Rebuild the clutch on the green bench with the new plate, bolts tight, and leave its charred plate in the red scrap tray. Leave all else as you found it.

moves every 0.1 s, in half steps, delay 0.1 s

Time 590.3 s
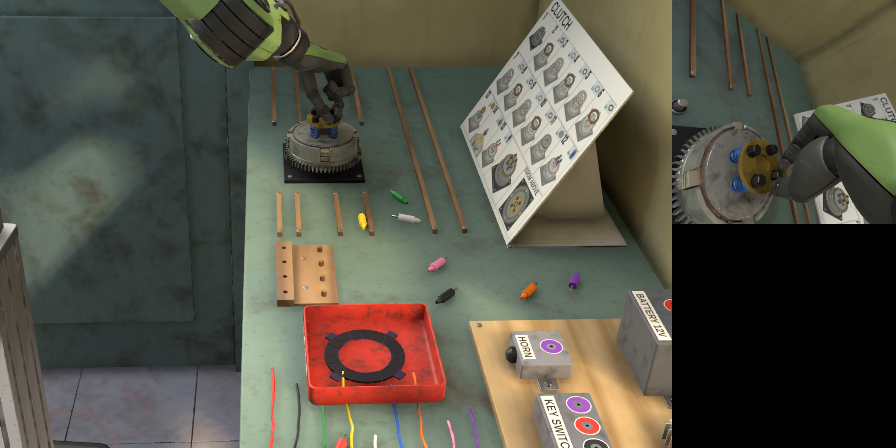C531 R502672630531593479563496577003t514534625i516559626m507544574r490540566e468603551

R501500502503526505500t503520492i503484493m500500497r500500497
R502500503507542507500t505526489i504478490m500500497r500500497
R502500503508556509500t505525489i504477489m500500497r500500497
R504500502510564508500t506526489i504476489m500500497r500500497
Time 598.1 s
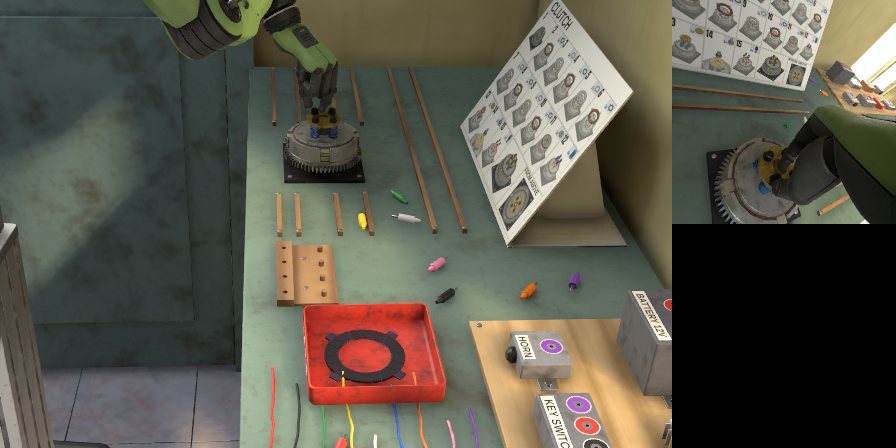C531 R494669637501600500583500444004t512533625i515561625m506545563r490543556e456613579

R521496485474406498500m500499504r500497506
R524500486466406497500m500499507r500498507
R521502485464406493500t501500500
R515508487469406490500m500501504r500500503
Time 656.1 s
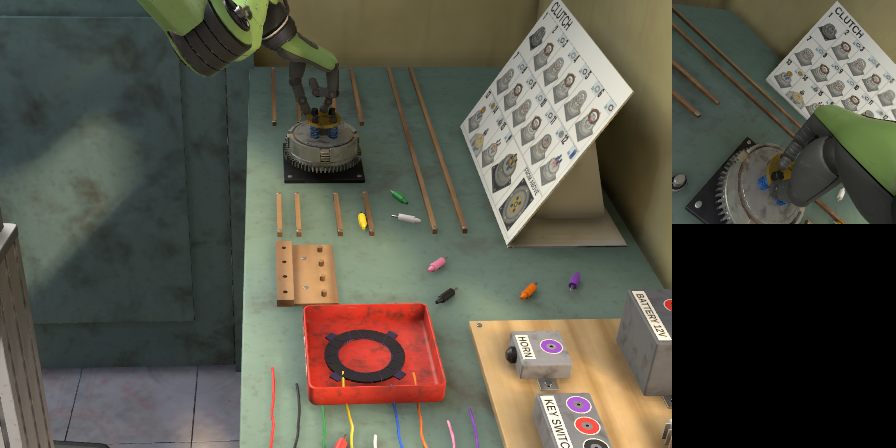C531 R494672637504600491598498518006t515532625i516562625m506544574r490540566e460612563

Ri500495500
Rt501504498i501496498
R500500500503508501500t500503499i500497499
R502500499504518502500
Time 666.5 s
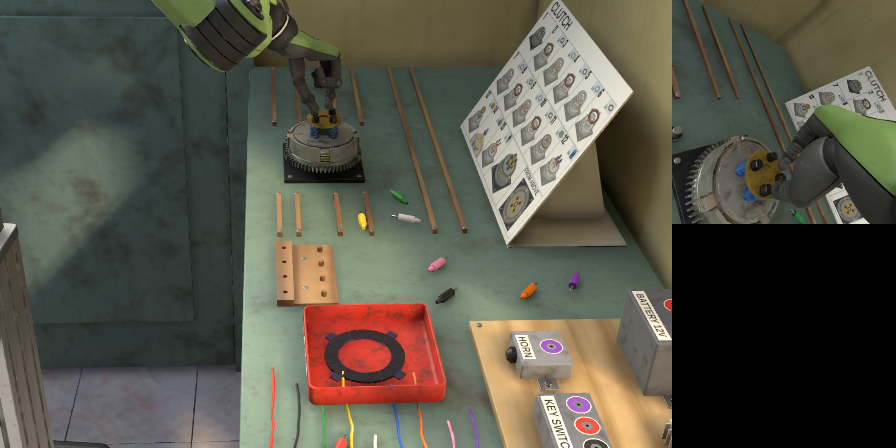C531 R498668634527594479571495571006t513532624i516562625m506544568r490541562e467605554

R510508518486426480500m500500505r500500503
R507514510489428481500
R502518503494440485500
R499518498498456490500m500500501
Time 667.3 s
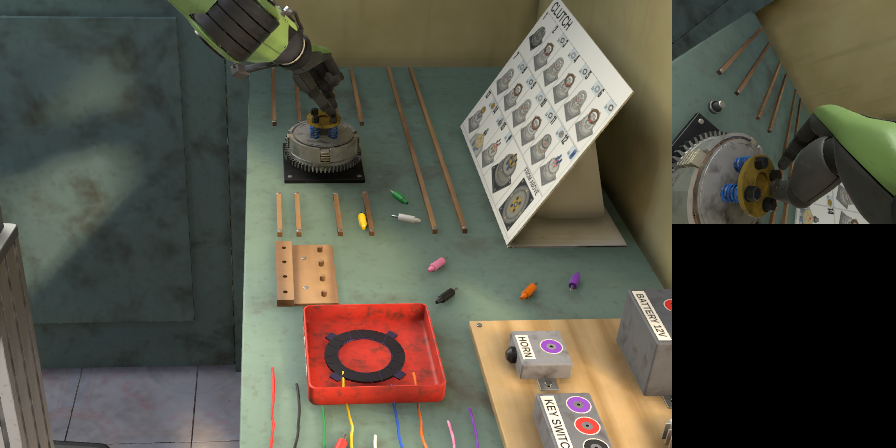C531 R501671638552585498510496599006t515532624i516562625m506544574r490540566e470600548

hold
R502500499t500504500i500496500
hold
R502500499500502500500t500504500i500495500
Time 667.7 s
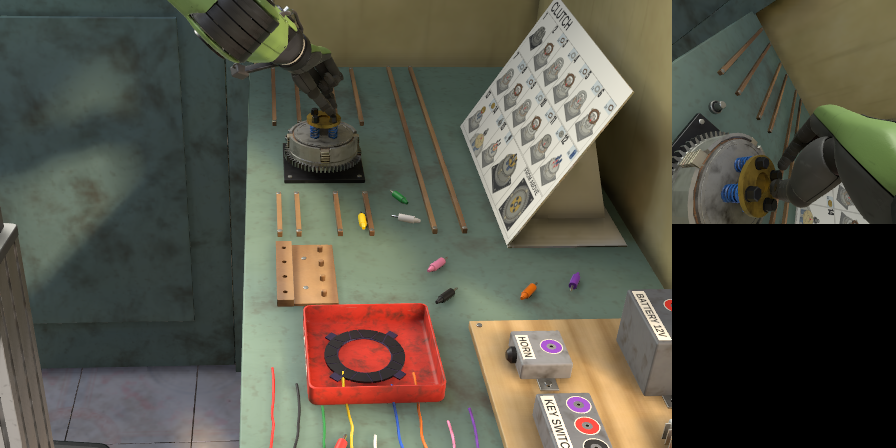C531 R501672638552585498510496599002t515534624i516559625m506544574r490540566e470600548

R500500500500504500500t500503499i500497499
R499500503499512503500t501511496i502489496m500500498r500500498
R499500503502522506500t502516494i503484493m500500497r500500497
R502500503502538510500t502517494i503484493m500500497
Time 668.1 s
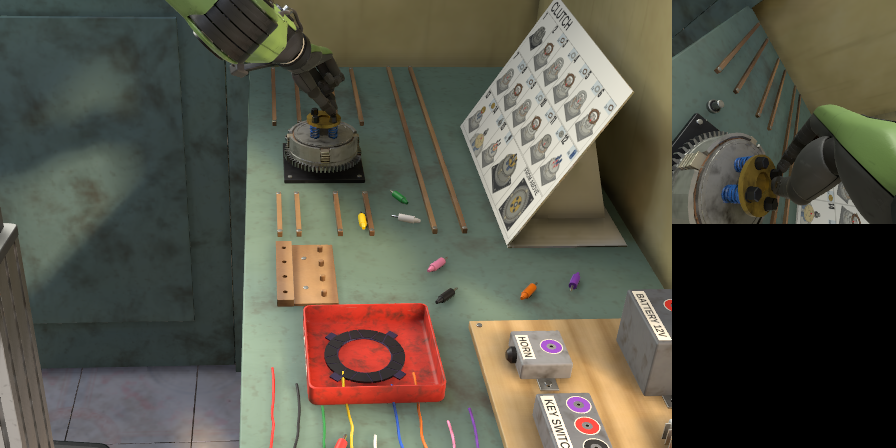C531 R501672638550587494518497598000t514536624i516557625m507544573r490540564e469602549

R502500503504550512500t503520492i503481491m500500497r500500497
R502500503505556514500t504523490i504479490m500500497r500500497
R504498502507556514500t506523490m500500497
R506498501510556515500t508526488i505477488m500500497r500501497
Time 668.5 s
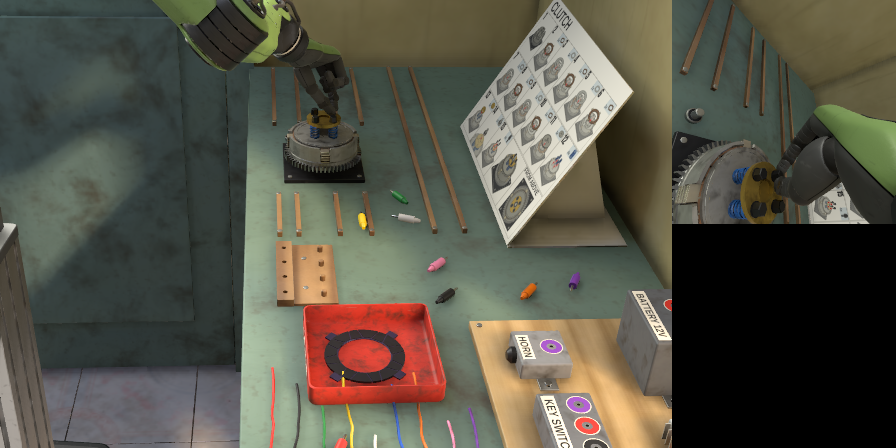C531 R501672638538591482549497587000t511537623i516556624m507544569r490540561e466606554

R506498498512556514500t510526488i505476488m500500497
R505500497514556513500t512523490m500500497r500501497
R507506495512556511500t508519492i504481491m500500497
R504506495512552511500t509520491i504481490m500500497r500501498
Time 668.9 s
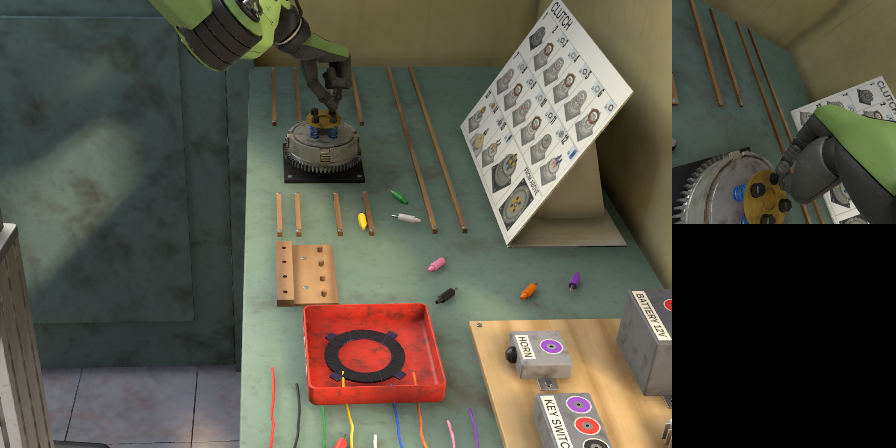C531 R501671639521596479579496561000t509543621i517551622m507544566r490542557e464609560

R502506492510546508500t509519492i504483492m500501498
R500506493508528504500t509516493i503485493m500501498r500501499
Rt509514495i502487494
Rt509512496i502489495
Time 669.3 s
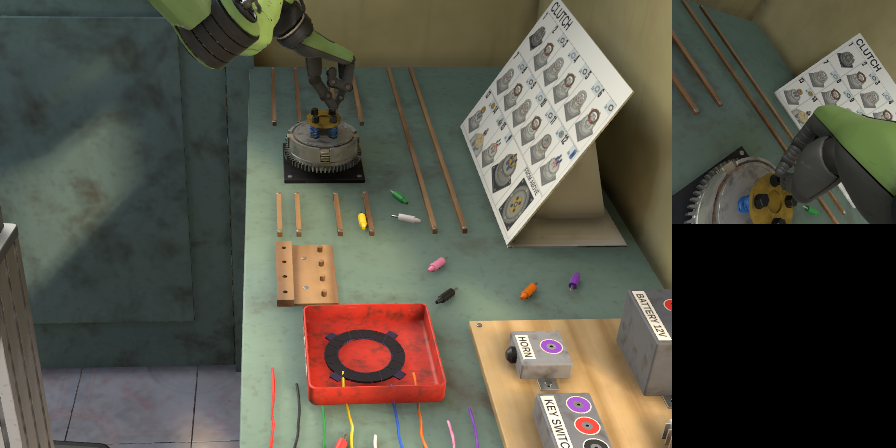C531 R502671639511598482593496538000t507544621i517550622m507545563r490543556e462610565

Rt509510497i502490496
Rt509509496i502491496
Rt509504498i501496498m500500502r500499502
R497506495t507495501i498505501m500498507r500499505
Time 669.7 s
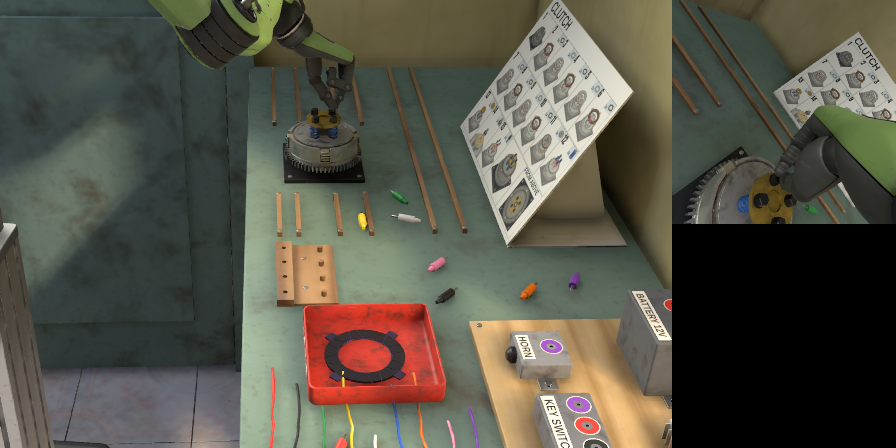C531 R502671638512598482593496537000t508544621i518550623m507545563r490543556e462610565

R497500495497496499500t507489504i498511503m500497509r500498509
R498492497496490498500t507488504i498512503m500499505r500498508
R496488498495484496500t505488503i498511502m500500502r500499505
R490486500495480496500t501495501i499504501m500500502
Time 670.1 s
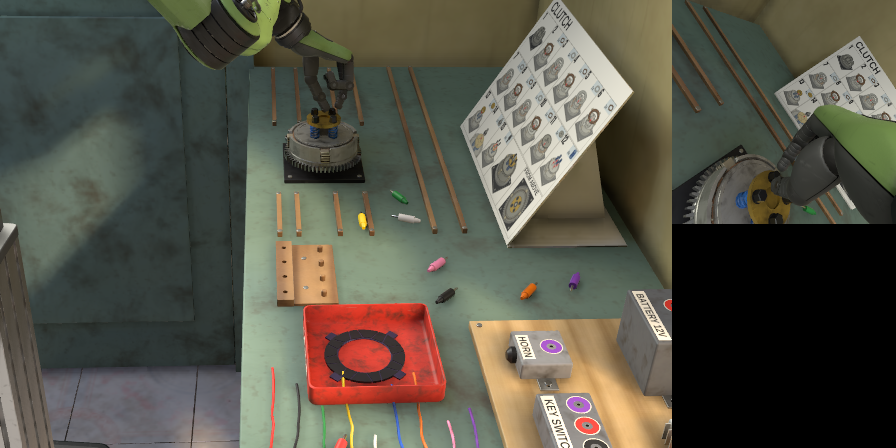C531 R501669638514597480590496543006t516532625i516563625m507543571r490540565e463609564

R482490498498478497500t499499500i499500500
R474494498499478498500t499501500i500498500m499500502
R473498499499478498500m499501502
R474500498499478498500t500501500
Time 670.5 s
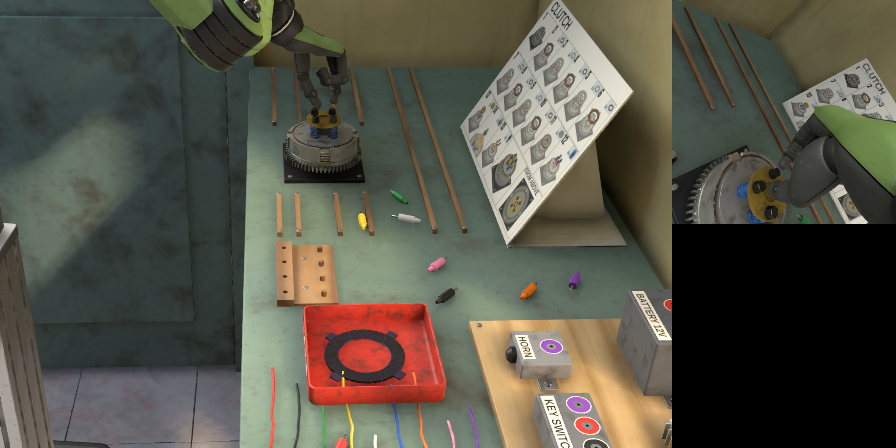C531 R497668638518597481584495555007t515531625i515563626m506543573r490540566e464609560

R480506499497478499500
R486512500497478499500
R490518500497482499500
R494518499498488501500
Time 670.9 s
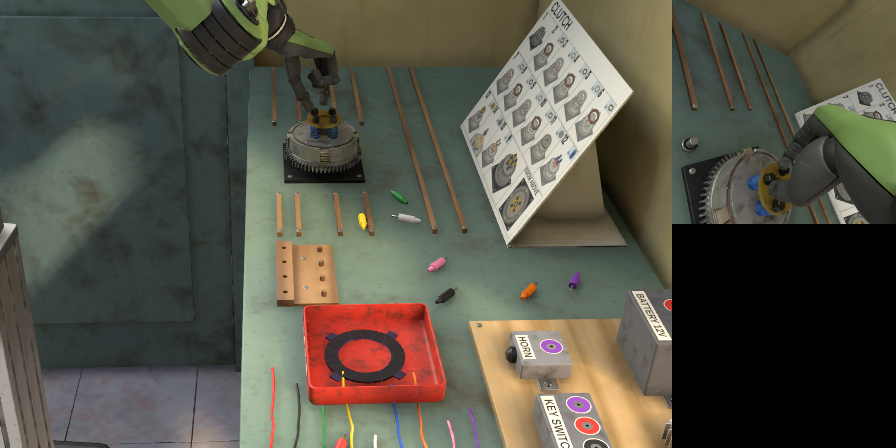C531 R494669637522596482574496567006t515531625i515562625m506544574r490540566e464608556

R497512499498494501500
R500506500
hold
hold
Rt500505500i500496500
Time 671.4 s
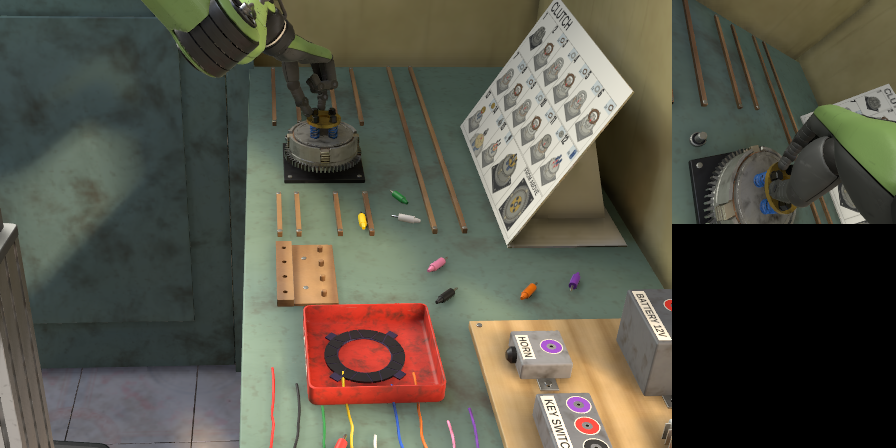C531 R494671637522596483571496570006t515531625i515562625m506544574r490540566e463609556

Rt500506500i500495500
R503502501i500495500
R504502499500504500500t501510497i501492497m500500499
R504502499504514502500t502518494i503485494m500500497r500500497
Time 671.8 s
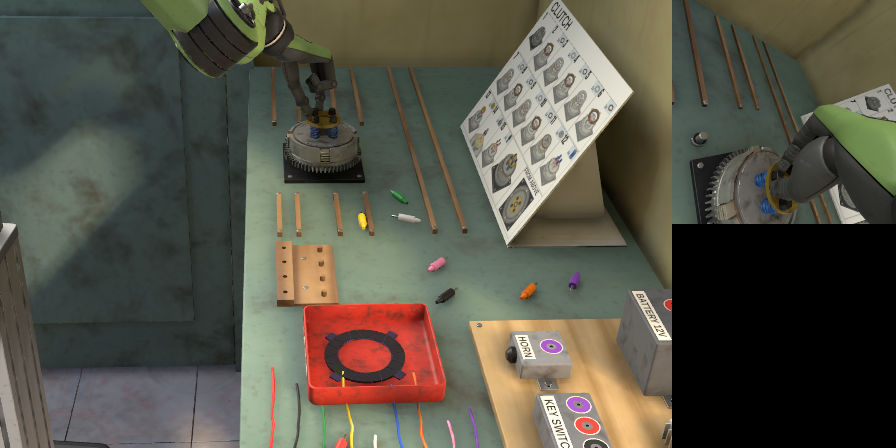C531 R493671637522596482571496570003t514533625i516559626m506544574r490540566e463609556

R506502498507528507500t500504499i500498500m500500501r500500501
R506502498514544510500t501504499i500497499m500500501r500500501
R506502498517560510500t502510497i501491497m500500499r500500499
R505502497518566512500t504516494i503485494m500500497r500500497
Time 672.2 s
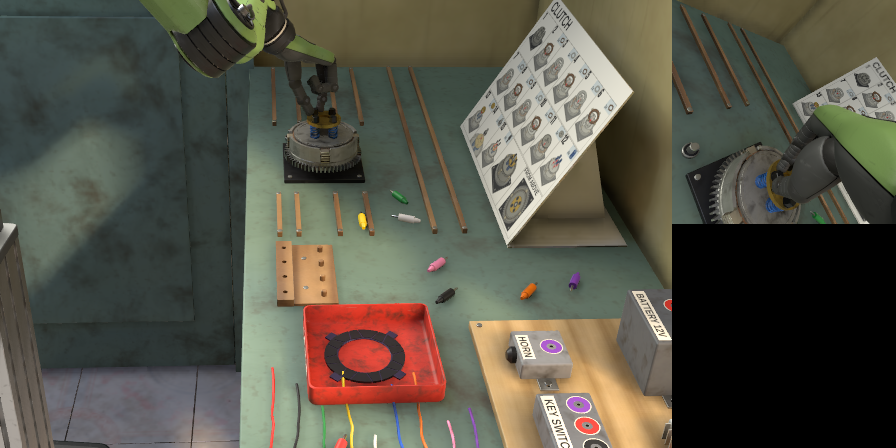C531 R494671637513598485586496551000t513536624i516558625m506544574r490540566e462610558

R507502495518568509500t504514495i502486495m500500497
R505502497517568507500i502488496m500500497r500500497
R504502495513570505500t506515495i502487495m500500497r500500497
R501500494511564505500m500500497
